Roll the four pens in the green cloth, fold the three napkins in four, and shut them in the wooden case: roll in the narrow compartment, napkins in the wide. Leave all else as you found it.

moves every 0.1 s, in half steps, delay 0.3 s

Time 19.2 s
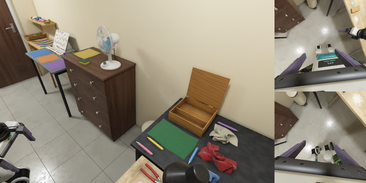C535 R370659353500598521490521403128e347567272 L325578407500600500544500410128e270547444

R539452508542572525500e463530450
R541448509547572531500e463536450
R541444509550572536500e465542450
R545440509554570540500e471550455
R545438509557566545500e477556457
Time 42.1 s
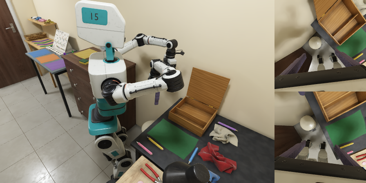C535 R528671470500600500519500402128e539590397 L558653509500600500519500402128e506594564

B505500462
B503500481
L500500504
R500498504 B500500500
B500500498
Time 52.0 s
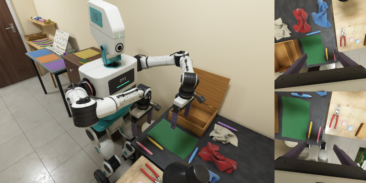C535 R506673400500600500434500425119e453591347 L557657398500600500427500431119e568597472

R504526500500502500493 L519538492500528500492
R504526500 L521540490500530498500
R504526500500500500491 L521540490500532500492
R502528500 L521542490498534500500
R504530500500500500492 L523544490498536500491e501518494
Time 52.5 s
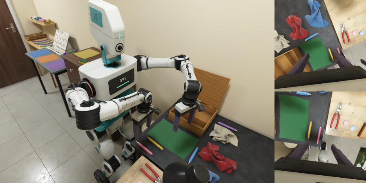C535 R506679400500600500433500426099e456595347 L562666396500600500412500452098e569603471

R504530500500502500500 L525544491500536498500
R504530498500502500492 L523544488500536500491
R504530498 L523546488500536500500
R504532500500502500491e510510503 L525546489498536500492
R504532502 L523544488498536500500
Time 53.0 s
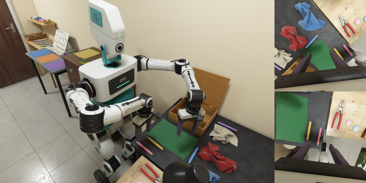C535 R507687400500600500433500426082e458599347 L568677394500600500402500483081e569608469

R504528500498500498493 L523544490500536500492
R504528500 L523542490500534498500
R502528500500502500493 L521542490498534498493
R502526500 L521540490498532500500
R504526500500500500494 L521538490500530500494
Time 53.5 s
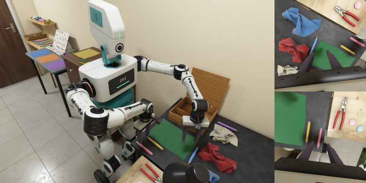C535 R508696400500600500432500427058e461603348 L574690391499600500401499517056e567616465

R504524500 L519534490500528498500
R502522500500500500495 L517532492500526498495
R502520500 L517530494500524500500
R502518500500502500496 L515526494498522500496
R502516500 L513524493498520500500
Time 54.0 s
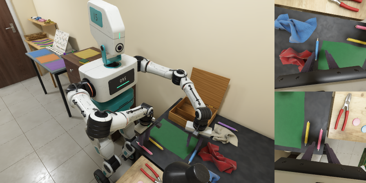C535 R509703400500600500431500427045e463607349 L580701388500600500411500545043e565623461

R502514500 L511520495500516500500
R502508500 L506512497500510498500
hold
R500500500
hold
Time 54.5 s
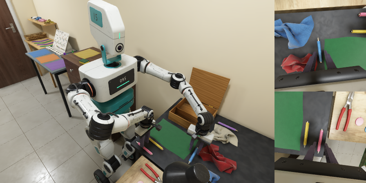C535 R510708400500600500431500428036e464610349 L584708387499600500421500562034e562627458

R500502500 L500502500
R500518500 L500516500
R500534500 L500534500e493512493
R500540500 L500542498e489516491
R500538500 L500538498e489518491
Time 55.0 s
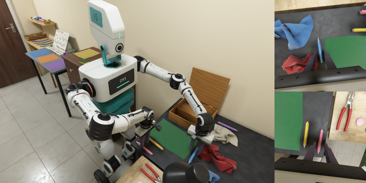C535 R510709400500600500431500428036e464610349 L584709387501600500422501563034e562627458

R500524500 L500524502
R500508500
hold
hold
R500500500
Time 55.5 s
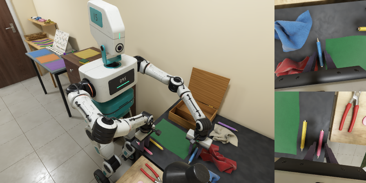C535 R510717400500600500431500428036e466616350 L584717387500600500422500563034e560631456

R500502500
R500504500
R500506500
R500506500
R500504500
R500504500e506496505
R500506500
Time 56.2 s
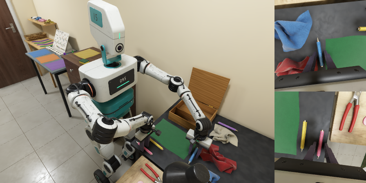C535 R510718400500600500431500428036e466616350 L584717387501600500422500563034e560631456

hold
R500506500
R500506500
R500506500
R500506500
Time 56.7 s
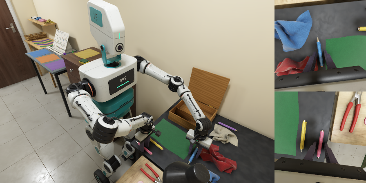C535 R510719400500600500431500428036e467616350 L584717387501600500422500563034e560631456

R500500500
hold
hold
hold
hold
hold
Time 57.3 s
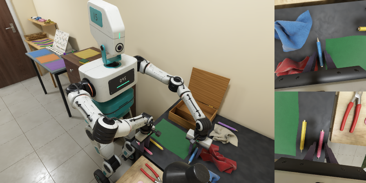C535 R510720400500600500431500428036e467617350 L584717387500600500422500563034e560631456

R498498500 L500506500
L500512500
L500512500
hold
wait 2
R500500500500500500492 L500500500500500500492
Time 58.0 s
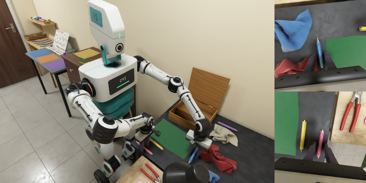C535 R510719400500600500431500428036e467617350 L584719387500600500422500563034e559632455

hold
hold
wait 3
R500500500500500500491 L500500500500500500493
hold
hold
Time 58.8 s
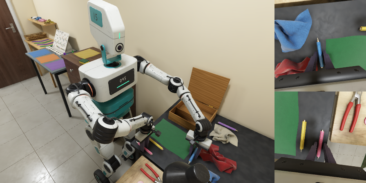C535 R510719400500600500431500428028e467616350 L584719387500600500422500563026e559632455

hold
R500500500500500500492 L500500500500500500492
hold
hold
hold
R500500500500500500495 L500500500500500500495
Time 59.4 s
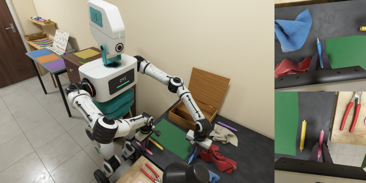C535 R510719400500600500431500428015e467616350 L584719387500600500422500563015e559632455

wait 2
R500488500 L500488502
R500476500 L498476502
R500470500 L498470502
R500472500 L498472504
R500478500500494500500 L495478506
R500484500500486500500 L493488507
R500488500500478500500 L491494513500502500500
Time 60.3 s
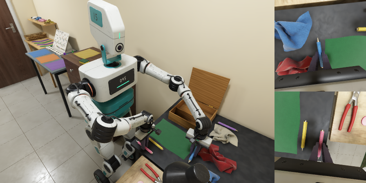C535 R510715400500600500431500428015e466614350 L584715387501600500422501563015e561630457

R502490500500474500500 L488498519
R502490500500470500500 L483498526
R502490500500466500500 L476498536502502502500
R502492500500466500500e502488502 L471498543e525486545
R504494498500466500500 L468498549500502500500
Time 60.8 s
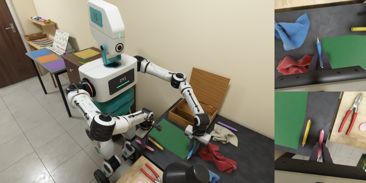C535 R510711400500600500442500419015e465612349 L582712390501600500423501564015e565628462

R504494498500464500500 L466498555500502500500
R506492501500464500500 L463498558502502502500
R506494501500464500500 L459498560502502502500
R504496500500462500500 L459500560
R504496498500462500500 L461500560500504502500e513492548
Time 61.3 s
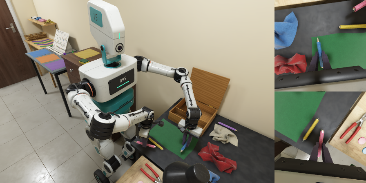C535 R511709400500600500472500404015e465610350 L574711402501600499424501565015e572625475

R506498499500464500500 L461500558e511490547
R506498501500464500500 L464500554502502500500e508492539
R506498501500466500500 L467500547502502500500
R506498501500466500500 L469500541
R504500502500468500500e506496505 L470504537
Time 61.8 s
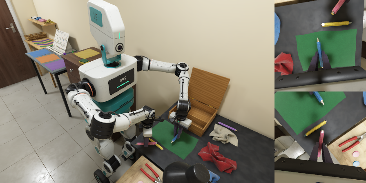C535 R512707400500600500506500400015e466609350 L563711418500600499426501567015e576623490

R506500503500470500500 L472514533
R506500501500472500500 L473522527
R506500501500476500500 L480524518
R506500503500478500500 L489520511
R506500503500480500500 L496516504
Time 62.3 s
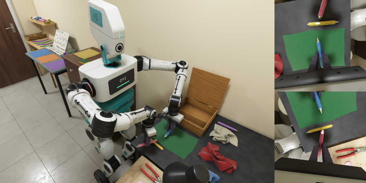C535 R514707401500600500537500407015e467609351 L554712429501600500426501567015e576623498

R506500503500482500500 L500514500
R506500503500484500500 L500510500
R504500502502488500500 L500508500
R502500500500492500500
hold
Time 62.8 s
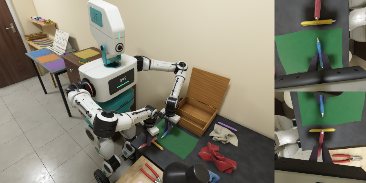C535 R515707401500600500556500417015e468610352 L551717432500600500426500567015e576626498

R500500500500500500500
hold
L500500500500502500510
L500500500500502500503
L500500500500500500509
hold
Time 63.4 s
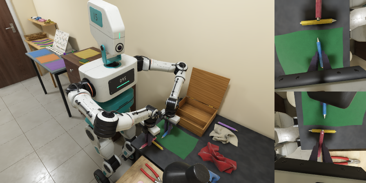C535 R516707401500600500561500421015e468610352 L551718432500600500426500567015e576626498

hold
hold
hold
hold
L500488500
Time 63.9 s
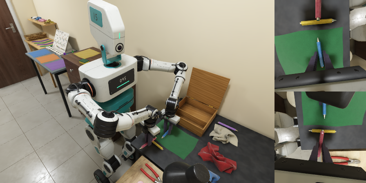C535 R516707401500600500561500420015e468610352 L551718432500600500427500568024e576626498

L500476500
L500470500
L500470502
L502468502
L502466500500498500503e502480504
L506466501498488498500e501476506
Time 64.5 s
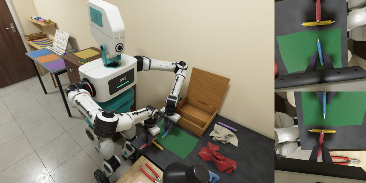C535 R516707401500600500561500420015e468610352 L551713432500600500427500568024e576625499

L514464502498480496504
L524462505498474496500
L531460507498472496500
L543458509497472494500
L553456510497470494504
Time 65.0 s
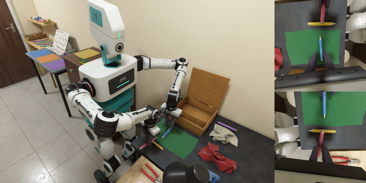C535 R516707401500600500561500420015e468610352 L553704432503600499420503560028e577619501

L563456511498468496500
L569460514498468496500
L575464514497468494500
L577470514497466492504
L575478512497464492500
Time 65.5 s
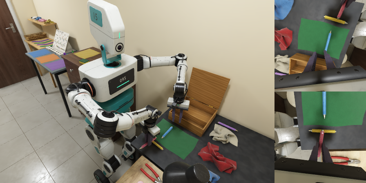C535 R516707401500600500561500420015e468610352 L567692435508600498406508534032e576615509

L573486510497464494500
L572494508493466493500e497492512
Re502494502 L572500506491466491500
L576500506489464491500
L580500505489464493503
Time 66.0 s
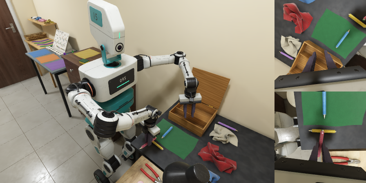C535 R516707401500600500561500420015e468610352 L588686439514599498401514502036e576613515

R500502500 L580504503489464493500
L580502501489466491500
L580502501489466491500
L582502501489464491500
L578504501489464491500
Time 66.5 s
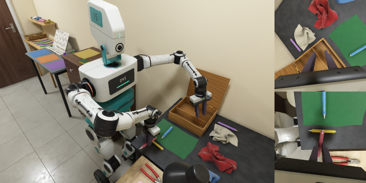C535 R516707401500600500561500420015e468609352 L609686440523597495408520467039e575612517

L574504500489466491500
L572502502489466491503
L568504501489466491500
L560504501489466491500
L554504502489468493500
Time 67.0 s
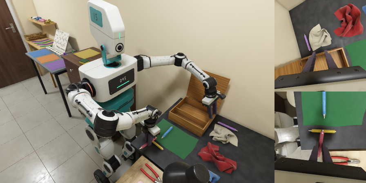C535 R516707401500600500561500420015e468609352 L630687441532595494425521437039e576615513

L548506505491474493500
L542508505493478493500
L536512502492484495500
L532518503494490497500
L530522503496492498500
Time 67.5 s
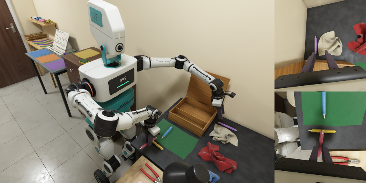C535 R516707401500600500561500420015e468609352 L646688442540592496448519417042e577617507

L528526503496494498500
L524528503496494498500
L522528502496494498500
L520530502496494498500
L518530502496494498500
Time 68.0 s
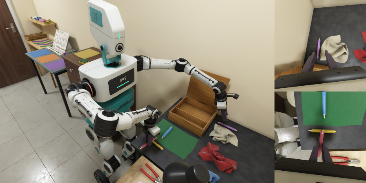C535 R516707401500600500561500420015e468609352 L654694443542591495457516411042e577621503

L514528502498494498500
L512526501498494498500
L512524501498496498500
L510520501498496498500
L504512502
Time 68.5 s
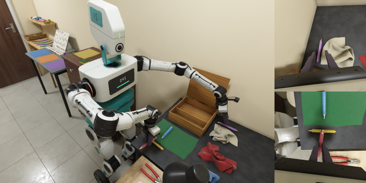C535 R516707401500600500561500420015e468609352 L659702444544590496462514408042e576625498

hold
hold
hold
L512510501498496500497
L522520504496492498495
L524526505496490498500
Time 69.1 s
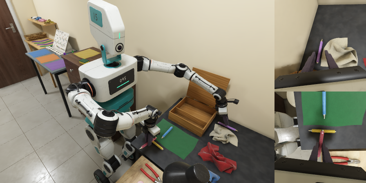C535 R516707401500600500561500420015e468609352 L660706444545589496465513407042e576628497

L524526503496490498500
L516526500
L508526501500498498500
L506522501
L502518500
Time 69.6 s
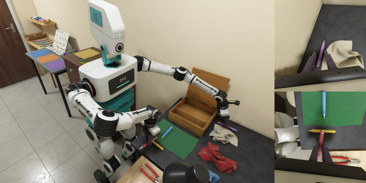C535 R516707401500600500561500420015e468609352 L665711445546589496471511405037e574632490

L502514500
L502508500
L500504500
hold
hold
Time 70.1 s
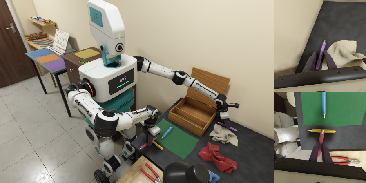C535 R516707401500600500561500420015e468609352 L666716445547588497472511405037e572636484

L500500500500498500494
hold
hold
hold
L500500500500500500495
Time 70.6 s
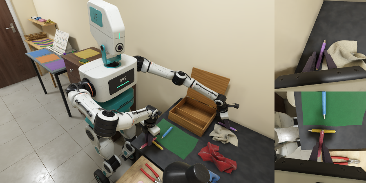C535 R516707401500600500561500420015e468609352 L666717445547588497473511404036e572636483

hold
L500500500500500500495
hold
L500500500500502500495
hold
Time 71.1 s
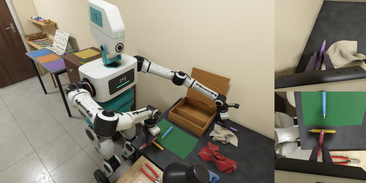C535 R516707401500600500561500420015e468609352 L666717445547588497473511404021e572636483

L500502500500500500493
hold
L498510502500500502494
L498510502
L498514504502498502510
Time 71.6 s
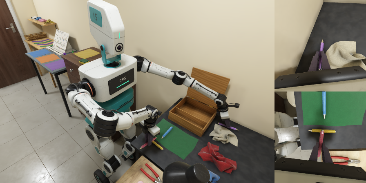C535 R516707401500600500561500420015e468609352 L666716445548588496472511405011e572636484

hold
hold
hold
hold
hold
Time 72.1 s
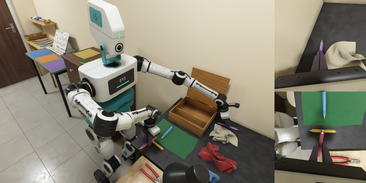C535 R516707401500600500561500420015e468609352 L666715445547588497473511404006e572636483

L500510504500500502508
L500508504500500502516
L500504504
L500502502500500500508
L500500502
L502496502
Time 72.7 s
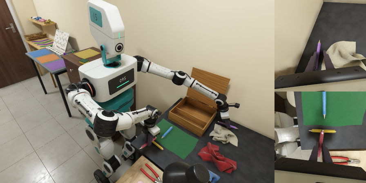C535 R516707401500600500561500420015e468609352 L666716445547588496473511404027e572636483

hold
L500498498
hold
hold
L500494502498496500504
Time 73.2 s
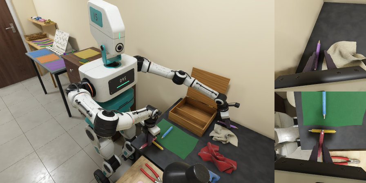C535 R516707401500600500561500420015e468609352 L667715445547588497473511404035e572635484

L502488502494490497510
L503490506492486497500
L505496509490482497517e507490513
L505500507490480497500
L507502507490482495500
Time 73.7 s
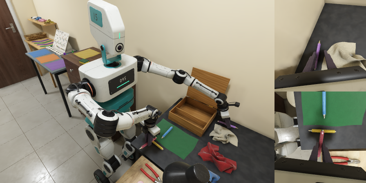C535 R516707401500600500561500420015e468609352 L667714445548588496476509403035e573635487

L506508505492488497500
L502512502
L498514498500498500500
L500514500
L500508500
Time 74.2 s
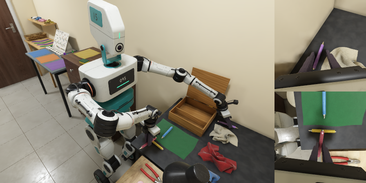C535 R516707401500600500561500420015e468609352 L668714447551586497492501400052e574634489

hold
hold
hold
L500502500
hold
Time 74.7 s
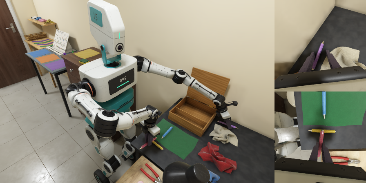C535 R516707401500600500561500420015e468609352 L668717447551586497493501400052e573635487

L500504500
L500504500
L500506500
hold
L500504500
L500504500
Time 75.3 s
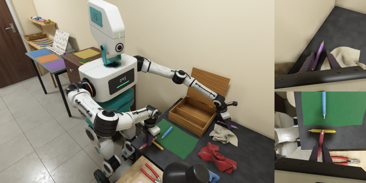C535 R516707401500600500561500420015e468609352 L668717447551586497493501400052e573636487

L500506500
L500506500
L498508500
hold
L500502500
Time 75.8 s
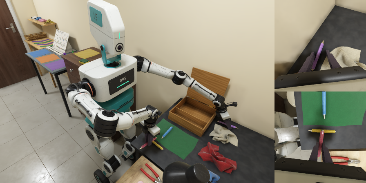C535 R516707401500600500561500420015e468609352 L668718447551586497493501400051e572637486

hold
hold
hold
hold
hold
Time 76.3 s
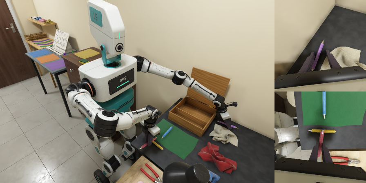C535 R516707401500600500561500420015e468609352 L668718447551586497493501400051e572637486

L498502502500500500496
hold
hold
hold
L500502500502500500495
hold
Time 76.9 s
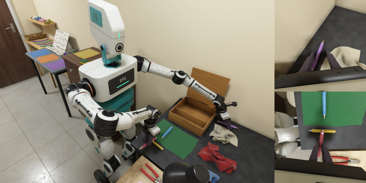C535 R516707401500600500561500420015e468609352 L668718447551586497493501400048e573637487

hold
L500502500500500500495
hold
hold
L500502502500500500495
